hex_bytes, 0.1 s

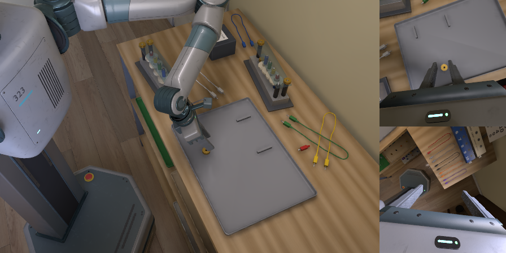R -312 562 37, 0 100 0, -26 0 -97, 128. L 40 944 638, 41 91 10, 23 0 -97, 37. Base. Camera 1789, -2 80 59, 100 2 0

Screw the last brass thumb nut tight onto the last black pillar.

800800800800800800000800800800800800800B6A800800800
